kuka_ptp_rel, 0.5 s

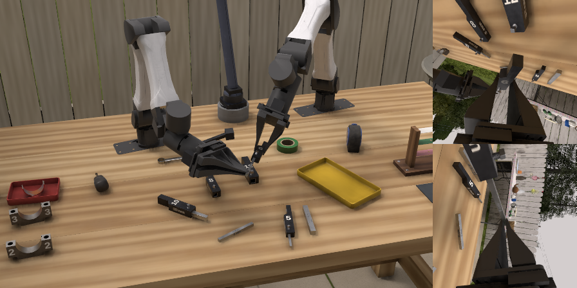R joints 0 9 140 -45 62 71, 495 -184 127, 86 47 -21, 7 29 96, 5. L joints 45 25 85 26 82 16, 399 -95 114, 38 -59 -71, 60 74 -29, 21. Camera 1518 -643 840, -81 31 -50, 37 93 -2

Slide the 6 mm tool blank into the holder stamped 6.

R: PTP_REL {A1 1.85, A2 -2.69, A3 3.14, A4 -1.14, A5 2.51, A6 -0.19}
R: GRIP(0.0)
L: PTP_REL {A1 0.06, A2 -0.13, A3 0.07, A4 -0.37, A5 0.21, A6 0.00}
L: GRIP(10.5)
